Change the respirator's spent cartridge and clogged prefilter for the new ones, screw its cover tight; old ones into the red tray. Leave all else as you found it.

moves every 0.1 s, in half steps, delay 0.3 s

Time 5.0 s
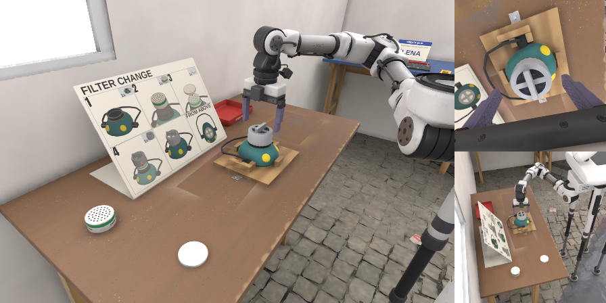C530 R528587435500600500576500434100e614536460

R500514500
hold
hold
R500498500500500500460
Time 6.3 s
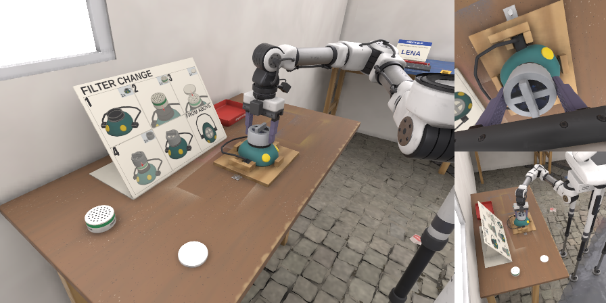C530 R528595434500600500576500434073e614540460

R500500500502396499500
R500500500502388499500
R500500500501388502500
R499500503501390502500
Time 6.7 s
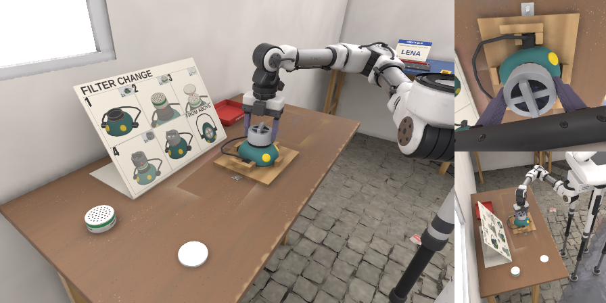C530 R528595434500600500594500466073e614543461

R499500503501390502500
R498500501503390501500
R500500500503390501500e502490499
R500500500501390502500
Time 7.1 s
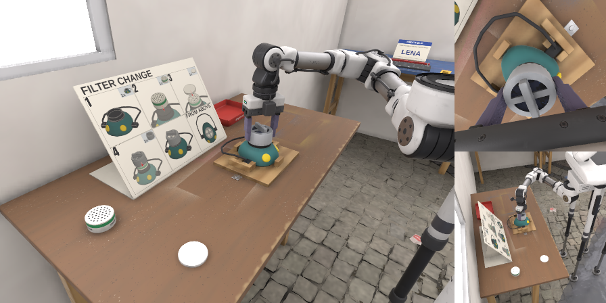C530 R528595434500600499591500542073e613548462

R500500500501390502500
R500500500501390502500
R497500499501390502500e502490499
R497500499501390502500e503482498
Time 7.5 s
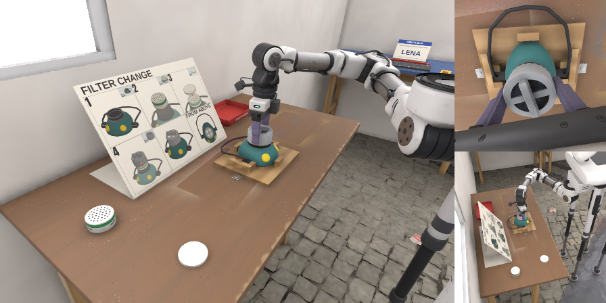C530 R528595434500600500535500594073e613548462

R499500498501388502500
R500500500501388502500
R499500498501390502500e503502501
R499502498501390502500e506486498
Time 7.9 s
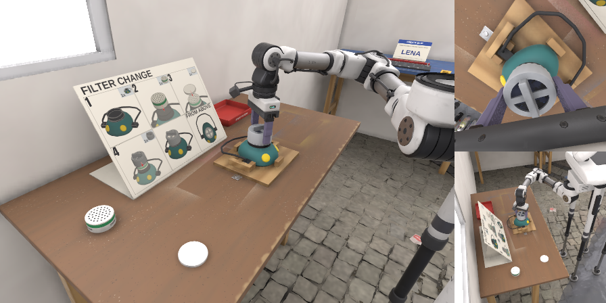C530 R528594434501600500459500591073e613548462

R499502498499390503500
R499502498498390501500
R499502498500390500500e499516503
R499502498501390502500e506488498
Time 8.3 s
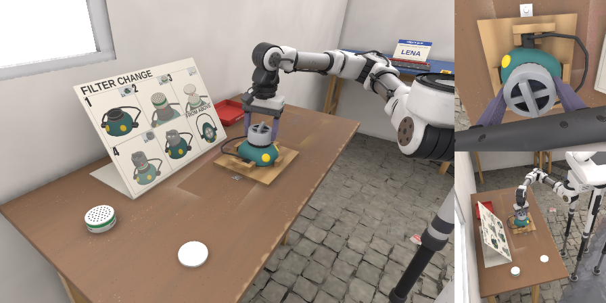C530 R528594434501600501406500535073e613548462

R500502500499390503500
R500502500498390501500
R500502500500392500500
R500502500500402500500
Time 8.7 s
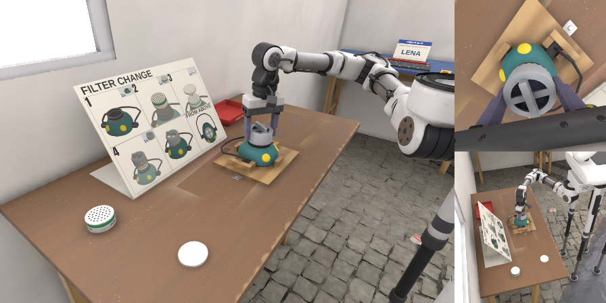C530 R528594434501600501409501459073e612548462

R500502500498418501500
R500502500498452501500
R500502500500482500500
hold
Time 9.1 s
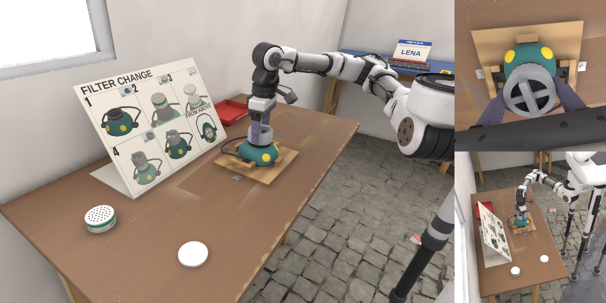C530 R528594434500600501461501408073e612551462

hold
R500502500498500501514
hold
hold
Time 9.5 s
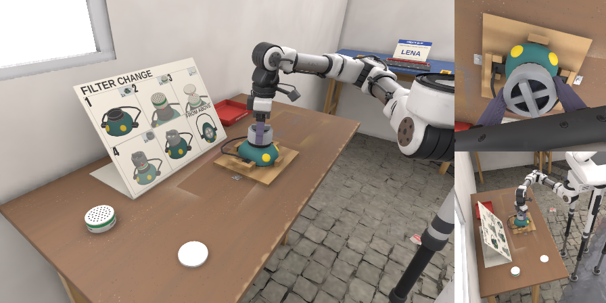C530 R528594434500600501482501402073e612552462

hold
hold
hold
R500502500500518500500e508472497
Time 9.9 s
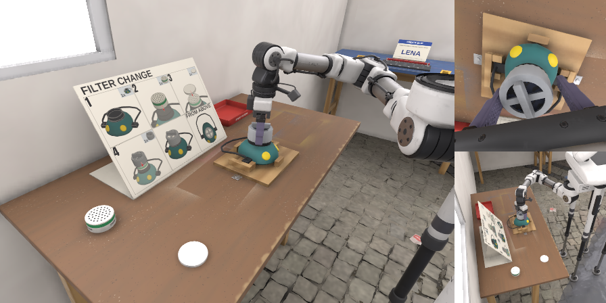C530 R528594434500600500482500402086e612552462

R500502500500546500500e513448494
R500502500498576501500
R500500500497596499500
R500500500497606499500
R500500500500610500500
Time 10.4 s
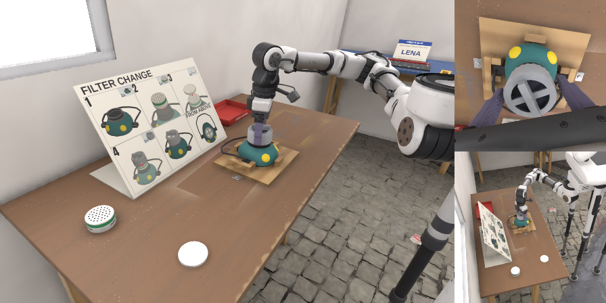C530 R528594434500600501469501405087e613547462

R500500500500612500500
R500498500500610500500
R500500500498610501500e502486496
R500500500498610501500
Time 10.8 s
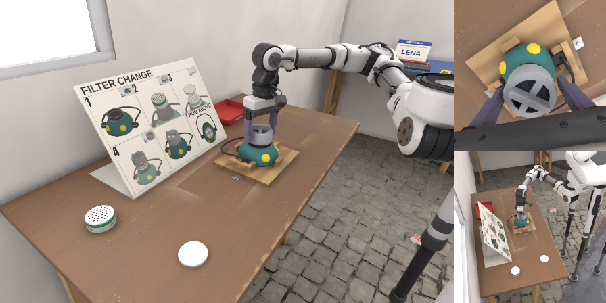C530 R528595434500600500414500449087e614541461

R500500500498610501500
R500500500500610500500
R500500500500610500500
R500500500498610501500
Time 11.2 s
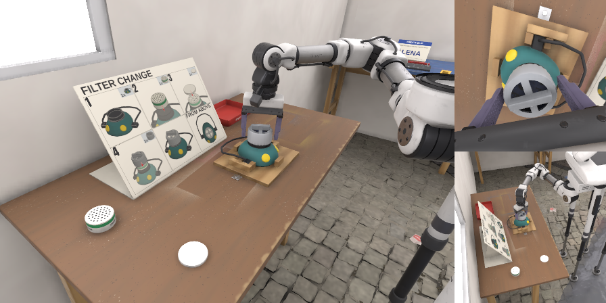C530 R528594434500600500403500525087e615537460

R500500500498610501500e503482493
R500500500497610499500e501492497
R500500500499610498500e498510504
R500500500500610500500e498504501
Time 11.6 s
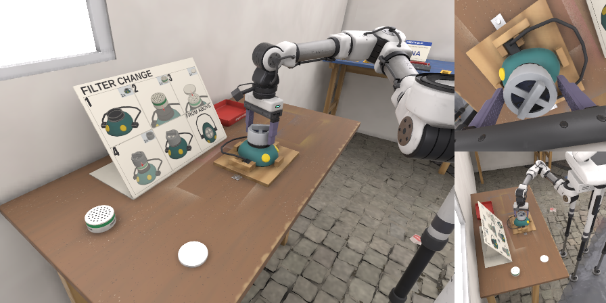C530 R528594434500600500449500586087e615530458

R500500500500604500500e502496499
R500500500500592500500e499508503
R500500500500566500500
R500500500500532500500
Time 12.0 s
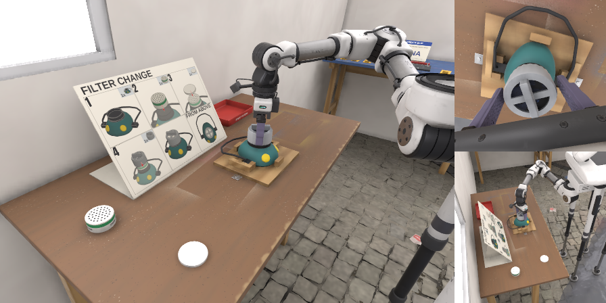C530 R528594434500600500525500597087e615530458

hold
hold
R500500500500498500460
R500500500500500500460
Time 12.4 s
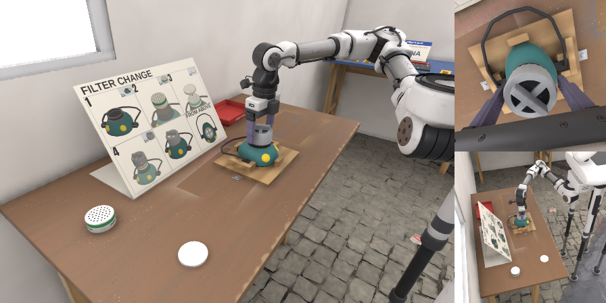C530 R528594434500600500567500575087e615530458

R500500500500500500460
hold
R500500500500500500460
R500500500500500500460
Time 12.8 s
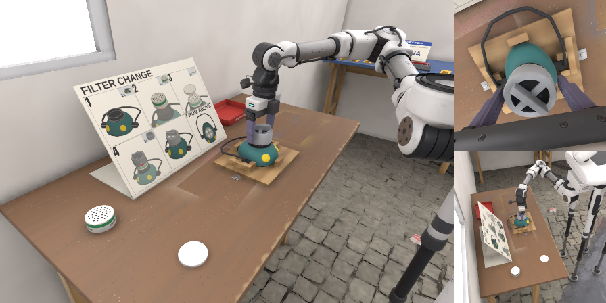C530 R528594434500600500567500574087e615530458

R500500500500500500490
R500500500500500500490
R500500500500482500490
R500500500500454500500
R500500500500424500500
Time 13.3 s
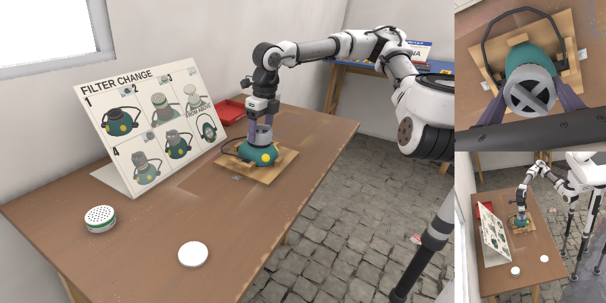C530 R528594434500600500567500574072e615530458

R500500500500402500500e498538511
R500500500500390500500
R500500500500388500500
R500500500500388500500
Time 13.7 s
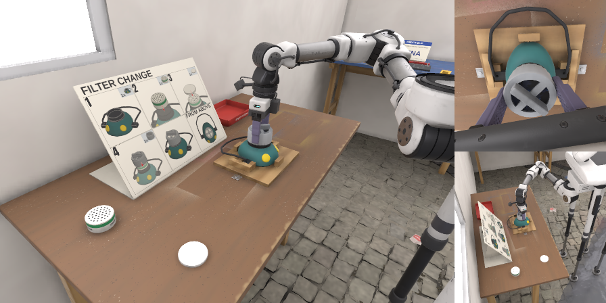C530 R528594434500600500534500594072e615532458

R500500500501386502500
R500500500503386501500
R500500500503386501500
R498502501501388502500
